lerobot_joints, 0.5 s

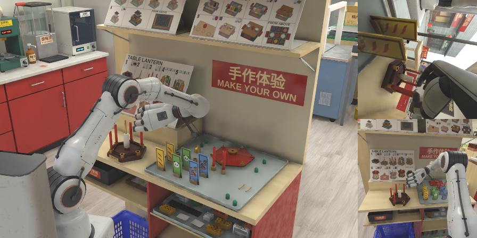R joints 30 39 79 10 129 114, 655 -68 135, 59 66 -47, -74 67 1, 9, tips 24 45 155, 25 89 157, 9 62 105, -14 57 94, -30 55 84. Torso joints 453. Base. Camera -814 -572 831, 90 21 -39, 22 -97 0
{"j1.pos": 30.2, "j2.pos": 39.0, "j3.pos": 78.9, "j4.pos": 10.3, "j5.pos": 129.4, "j6.pos": 114.1, "grip.pos": 7, "thumb_x.pos": 24.1, "thumb_y.pos": 44.8, "thumb_z.pos": 154.9, "index_x.pos": 25.1, "index_y.pos": 88.7, "index_z.pos": 157.1, "middle_x.pos": 9.1, "middle_y.pos": 62.0, "middle_z.pos": 104.9, "ring_x.pos": -13.8, "ring_y.pos": 57.3, "ring_z.pos": 93.8, "little_x.pos": -30.2, "little_y.pos": 55.4, "little_z.pos": 84.4, "t1.pos": 453.1, "forward.pos": 0.0, "left.pos": 0.0, "turn_left.pos": 0.0}

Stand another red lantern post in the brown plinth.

{"j1.pos": 32.8, "j2.pos": 33.4, "j3.pos": 78.7, "j4.pos": 4.7, "j5.pos": 131.2, "j6.pos": 101.7, "grip.pos": 7, "thumb_x.pos": 24.0, "thumb_y.pos": 44.9, "thumb_z.pos": 154.9, "index_x.pos": 25.1, "index_y.pos": 88.5, "index_z.pos": 157.0, "middle_x.pos": 9.0, "middle_y.pos": 61.8, "middle_z.pos": 104.6, "ring_x.pos": -13.9, "ring_y.pos": 57.4, "ring_z.pos": 93.9, "little_x.pos": -29.9, "little_y.pos": 55.4, "little_z.pos": 84.5, "t1.pos": 453.0, "forward.pos": -0.1, "left.pos": -0.1, "turn_left.pos": 0.0}
